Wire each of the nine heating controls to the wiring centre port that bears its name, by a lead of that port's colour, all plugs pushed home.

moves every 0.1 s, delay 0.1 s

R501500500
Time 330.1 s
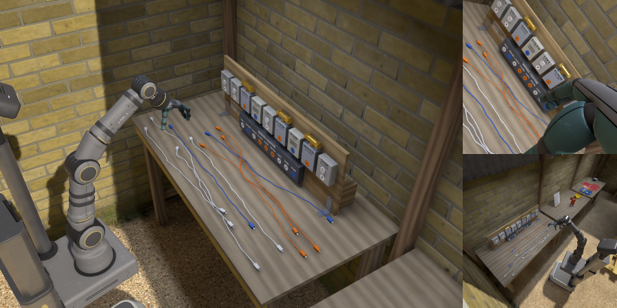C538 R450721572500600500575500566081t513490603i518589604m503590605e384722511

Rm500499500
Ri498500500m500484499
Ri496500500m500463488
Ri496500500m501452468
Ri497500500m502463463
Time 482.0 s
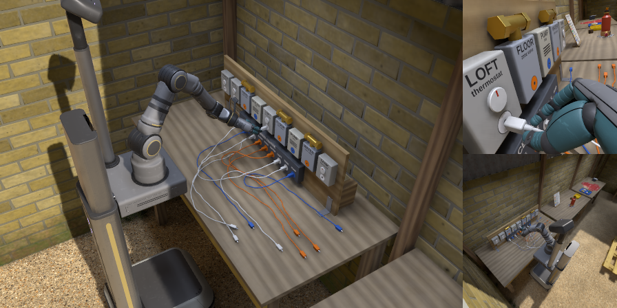C538 R529785647571557541550500413001t512529604i513549606m505536562e445701613

R504499501t501503499i501495498
R504499501t501506498i502492497m500500498
R505498502t500502500i500499500m500500501
R506498503i500497499
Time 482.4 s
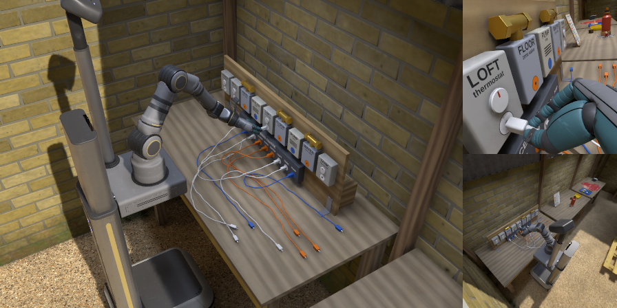C538 R529785647571557541550500413000t512531604i514546605m505536561e446702613

R508498504t501506498i501493497m500500499
R509499504t502510497i502489496m500500497
R509500505t502508497i501491497
R509501506t503509497i502490497m500500497
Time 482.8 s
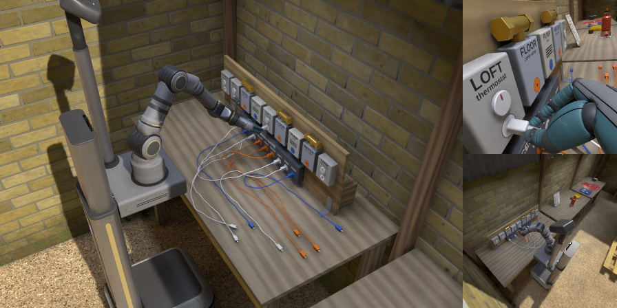C538 R531784647571558540549500413000t511531604i514546605m505536560e446702613

Ri502489496m500500497
hold
Ri502490496m500500497
hold
hold
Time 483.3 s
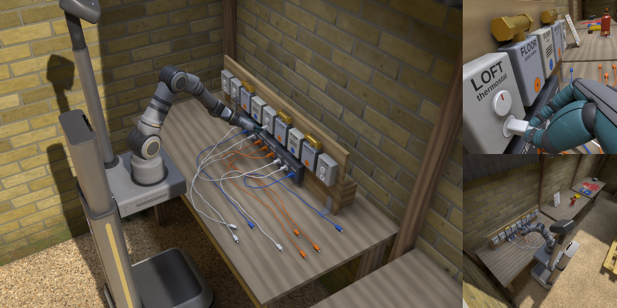C538 R531784648571558540549500413000t511531604i514546605m505537556e447702613

R504500502t502506498i501494498
R500499499t502495501i500506501m500500502
R498499498t501482501i499520501m500500504
R496498497t501478500i499524500m500500503
R491495494t500481500i499522499m500500502
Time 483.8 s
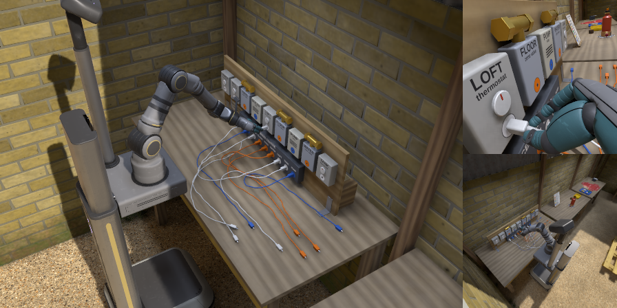C538 R530784647571557541550500413011t512522605i513556606m505536558e446701613

R485489491i500510499m500500502
R477478487m500500504
R473470484
R480476487
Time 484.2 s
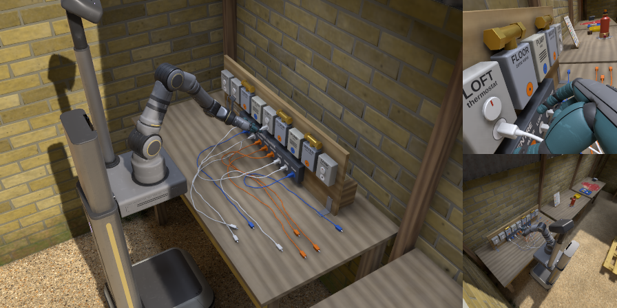C538 R525780644571557541550500413033t512508605i513571605m505536560e442697609

R491488493
hold
R501500500
hold
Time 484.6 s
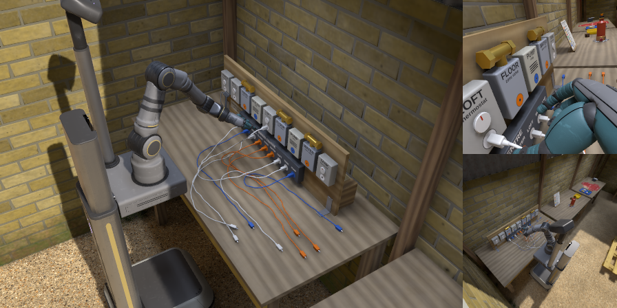C538 R520774641571557541550500413034t512507605i513571605m505536563e436693604

B500499500
B500492500
B500478500
B500462500
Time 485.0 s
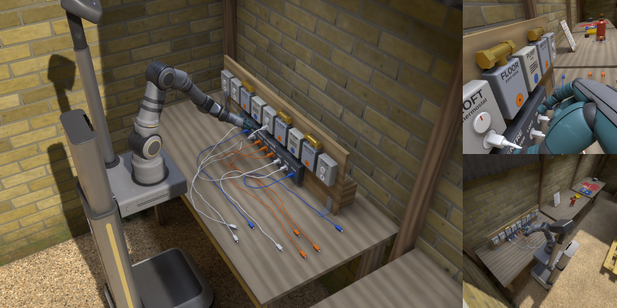C538 R520774640571557541550499413034t512507605i513571605m505536563e438693600

B500450500
B500444500
B500444501
B501450501
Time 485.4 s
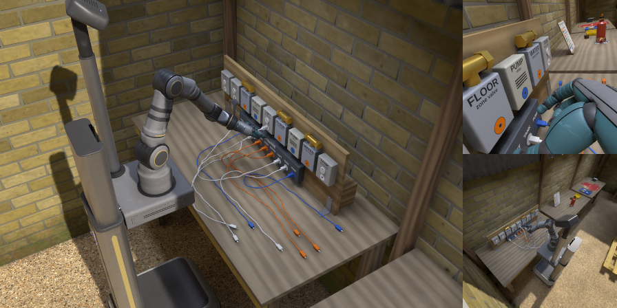C538 R532774620571557541550500413034t512507605i513571605m505536563e449693581

B501461500
B500476500
hold
hold
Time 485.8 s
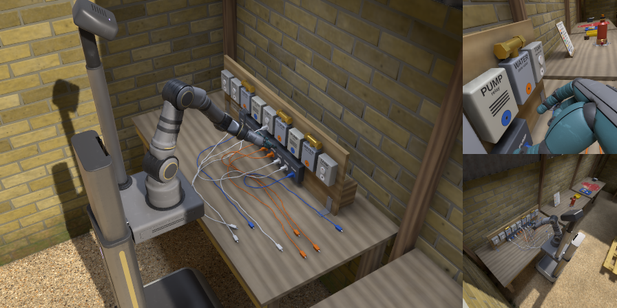C538 R539774608571557541550500413034t512507605i513571605m505536563e455693571

hold
hold
hold
R501500493497498501500
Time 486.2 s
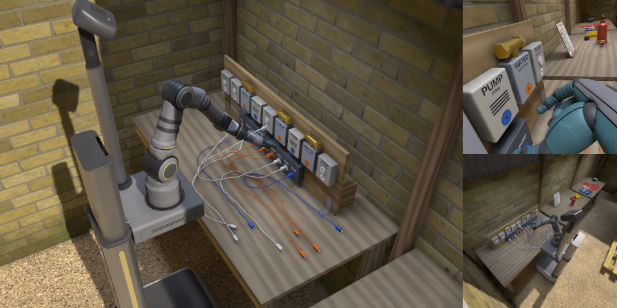C538 R538774609571557541550500413034t512507605i513571605m505536563e455693571

R501500486493496502500
R502499476488493504500
R502500470485492505500
R503500466483491506500
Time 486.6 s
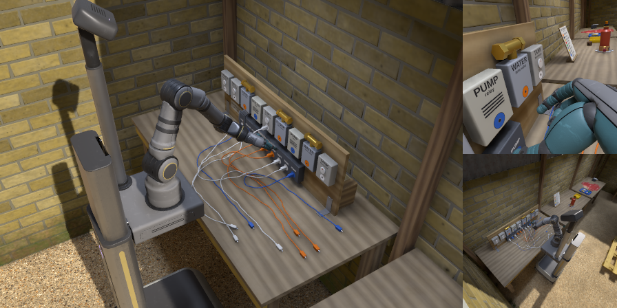C538 R539774603567564539555492417034t512507605i513571605m505536563e453691567

R503501465482490506500
R504501466482490506500
R504503466482490506500
R505504466482490506500
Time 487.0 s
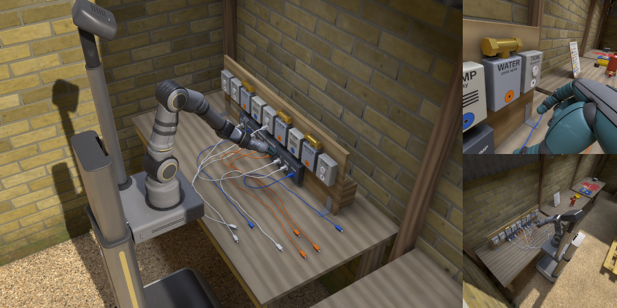C538 R539775591559575532565480427034t512507605i513571605m505536563e451690562

R506505466482490506500
R507506466482490505500
R507508466482490505500
R508510467482490506500
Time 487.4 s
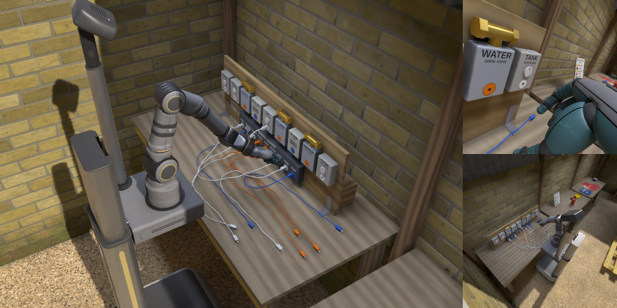C538 R542777577549586518577468444034t512507605i513571605m505536563e450689558

R509511467482491506500
R511512467482491506500
R511513467482490505500
R512515467482490506500
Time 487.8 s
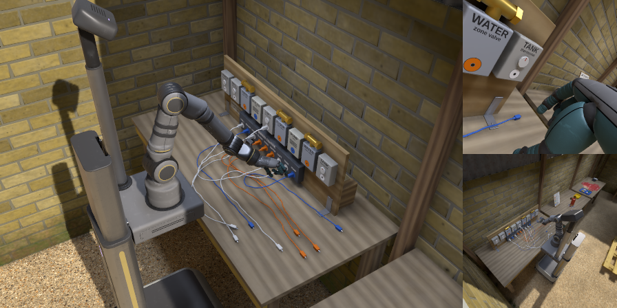C538 R544781566542591504584463460034t512507605i513571605m505536563e453689558

R513517467482490506500
R514518468482490506500
R513518468482490505500
R513518469482490505500
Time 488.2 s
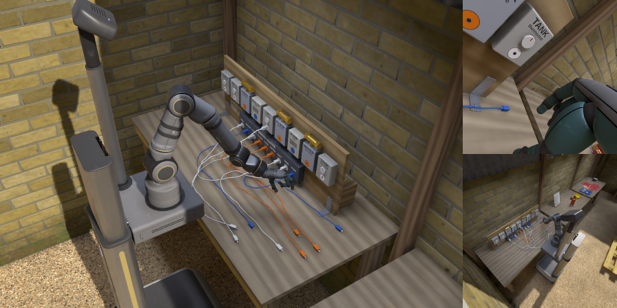C538 R549787553535593488591463481034t512507605i513571605m505536563e460692559

R513518468482490506500
R514518468482490506500
R513518468482491505500
R513518468482490505500
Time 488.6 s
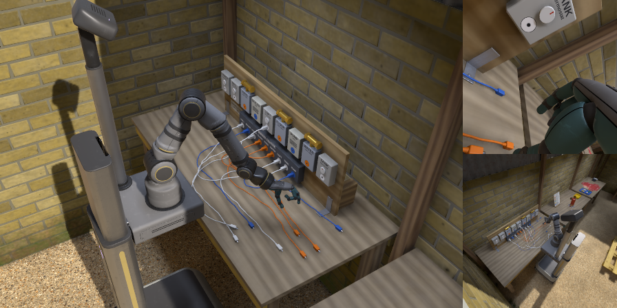C538 R555795539531589468595468504034t512507605i513571605m505536563e471698559

R512519468482490505500
R512520469482490506500
R511522470482490506500
R510523471482490506500
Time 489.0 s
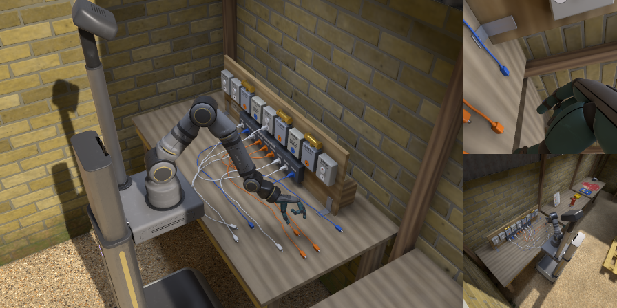C538 R559802526531582452595478523034t512507605i513571605m505536563e481705558

R509525472482490505500
R508526474483491505500
R506526476484491505500
R505522481486492504500
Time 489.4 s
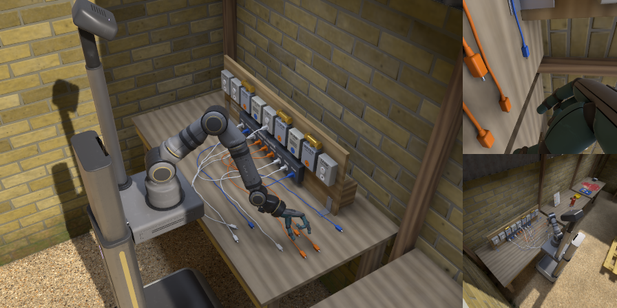C538 R563811515532571438592491538034t512507605i513571605m505536563e489715558

R503517486489494503500
R502509492494497502500
hold
hold
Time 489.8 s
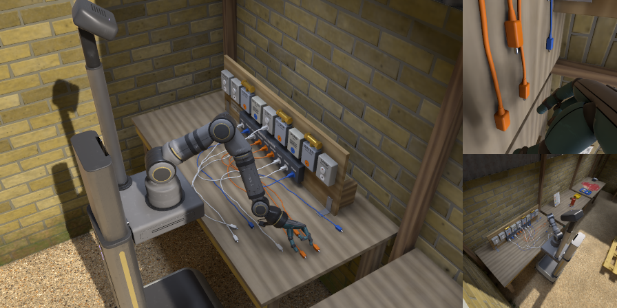C538 R564817511535565432589500545034t512507605i513571605m505536563e493720558

R500500500
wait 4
R500500501
hold
hold
hold
R500502500t501503500i500497500
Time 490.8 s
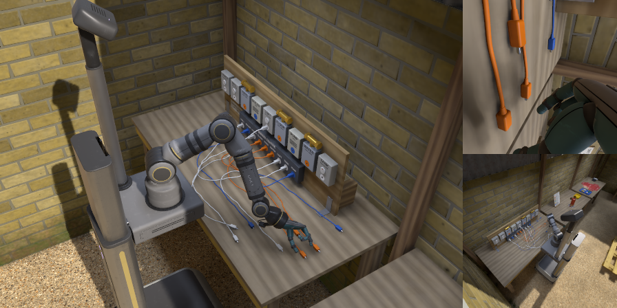C538 R564817511534565432589500545034t512507605i513571605m505536563e493720558

R499504501t501505500i500494500
R499508501500499500500
R499510502t500505500i500495500
R500514501t500504500i500495500
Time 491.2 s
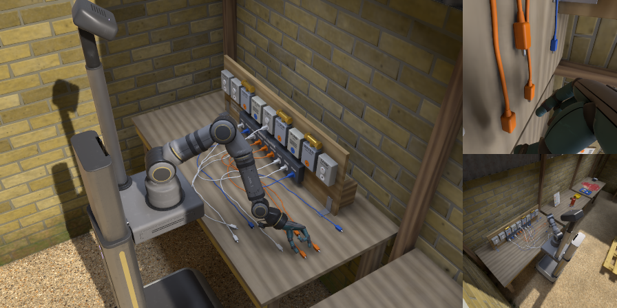C538 R564820511535565432589500546026t513512605i513565605m505536563e494722559

R500516501t500504500
R500516500t500504500i500496500
R500512500t500504500i500496500
R500507500t500504500i500496500
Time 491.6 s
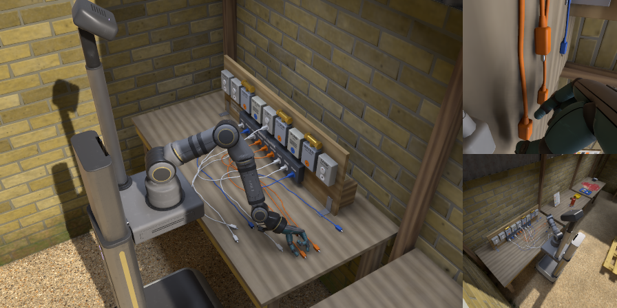C538 R564825511535565432589500546019t513517605i513560605m505536563e496726559

Rt500505500i500496500
Rt500505500i500496500
Rt500505500i500496500
Rt500505500i500496500
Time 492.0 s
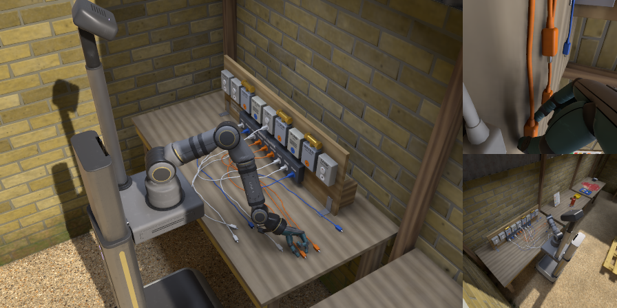C538 R564826511535565432589500546012t513522605i513556605m505536563e496727559

R500499500t500505500i500496500
R500497500t500505500i500496500
R500493500t499505500i500495500
R500487500t499505500i500495500
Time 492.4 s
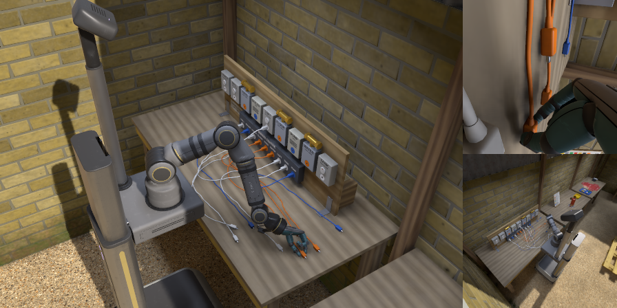C538 R564825511535565432589500546005t513527605i513552606m505536563e496726559

R501481500t500502499i500498499
R501477500t501506498i501494498m500500498
R500477500t502510496i502491496m500500497
R500483500t501511496i502490496
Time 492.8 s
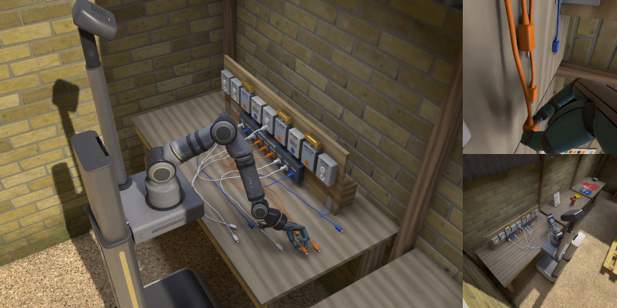C538 R564818511535565432589500546003t513528605i513550605m505537561e493720559

Rt501511496i502489496m500500497
Ri501490497m500500497
hold
Rm500500497
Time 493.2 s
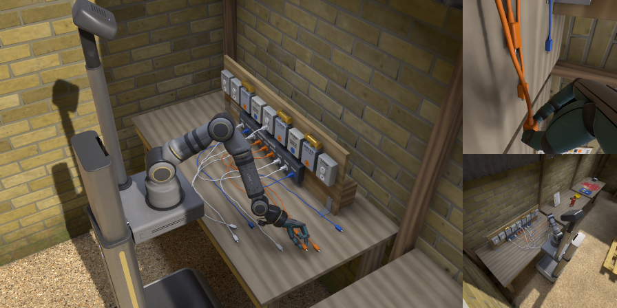C538 R564816511535565432589500546002t513529604i513550605m505537558e492718559

hold
R500498501
R498489505500497500500i502489496m500500498
R496476511500494500500
R493461517500491501500
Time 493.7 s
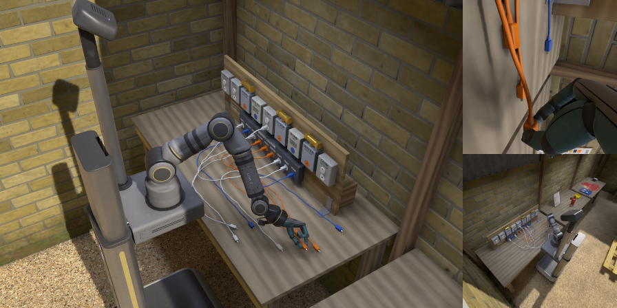C538 R563813512536565433588500548002t513529604i513550605m505537555e489715558

R491451522500488501500m500501498
R489446526500486501500
R487446530500485501500
R486451537500484501500
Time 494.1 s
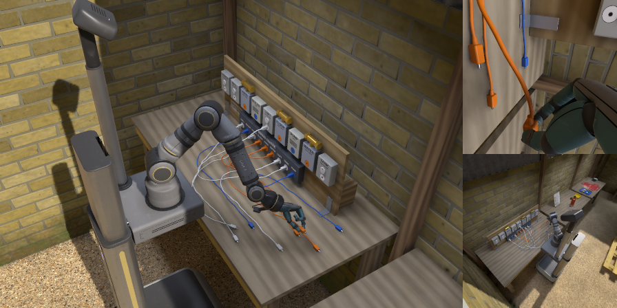C538 R560795521546565439579501561003t513528604i513550605m505538553e474699555

R485458544500484501500
R484468552501484501500
R484478557501484501500
R483488560501485501500
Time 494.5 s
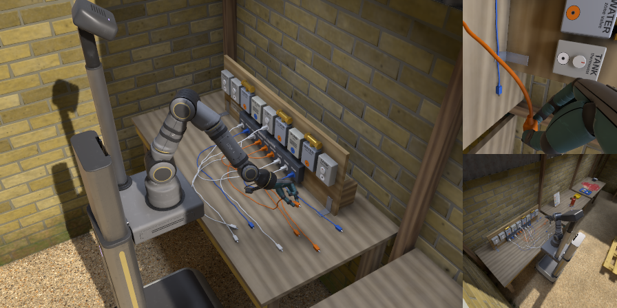C538 R554780538557565450566501576003t513528604i513550605m505538553e458690553

R483495561500485501500
R483498562500486501500
R483500562500486501500
R483500561501486502500
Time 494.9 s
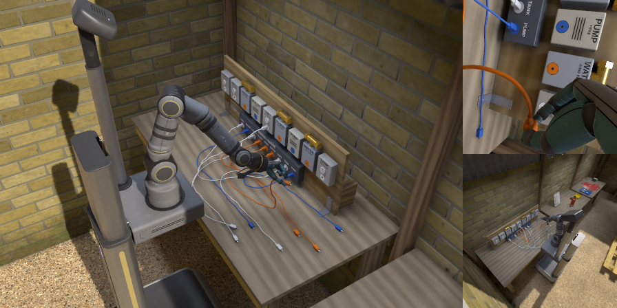C538 R547778561564566461550502587003t513528604i513550605m505538553e451688554

R482500561501486501500
R481500560501485501500
R479500560500485501500
R478500559500486501500
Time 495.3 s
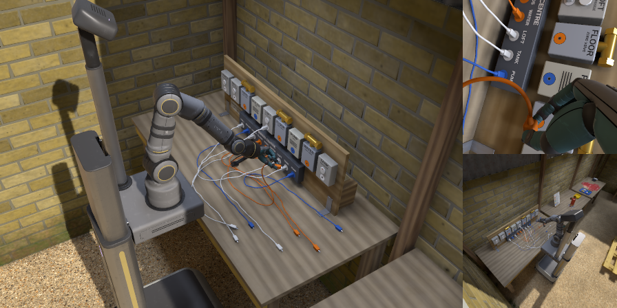C538 R541778582569567472536502593003t513528604i513550605m505538553e449688555

R476500559501486501500
R475500558501486501500
R474500558501485501500
R473500557500485501500
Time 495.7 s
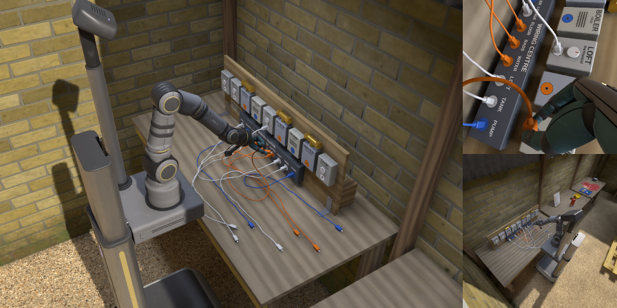C538 R531778607572568487516502599003t513528604i513550605m505538553e448688558

R472500557500485501500
R471500556500486501500
R471500556501486501500
R471500556501486501500
